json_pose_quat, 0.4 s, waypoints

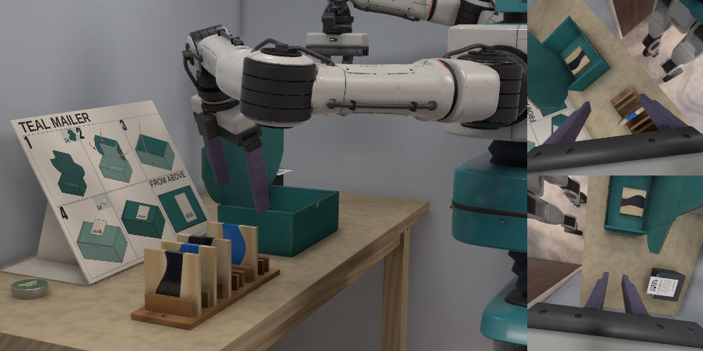R 521 -296 238, 0 0 -100, 100 7 0, 30. L 460 198 149, 3 -40 -92, -89 40 -21, 111. Base. Camera -261 1375 423, 49 -85 -18, -87 -50 0
{"right": {"position": [0.521, -0.296, 0.238], "rotation": [0.002, 0.682, 0.732, 0.000], "gripper": 0.030}, "left": {"position": [0.460, 0.198, 0.149], "rotation": [0.092, 0.518, -0.831, 0.182], "gripper": 0.111}, "base": [0.000, 0.000, 0.000]}

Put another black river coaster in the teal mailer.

{"left": {"position": [0.448, 0.308, 0.148], "rotation": [0.201, 0.651, -0.694, 0.235], "gripper": 0.112}}
